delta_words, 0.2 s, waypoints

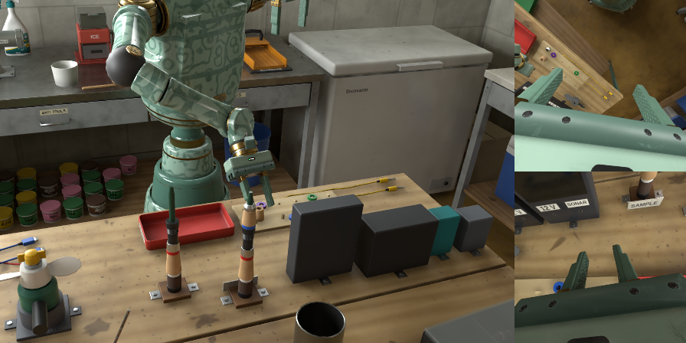R 48 723 1092, 33 71 -62, -88 0 -47, 39. L 107 396 1470, 0 100 0, 63 0 78, 110. Base. Camera 827, 3 50 86, 100 -5 0

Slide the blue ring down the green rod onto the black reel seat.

R right 26 down 14 away 24 ccw 9 L right 0 B500500500
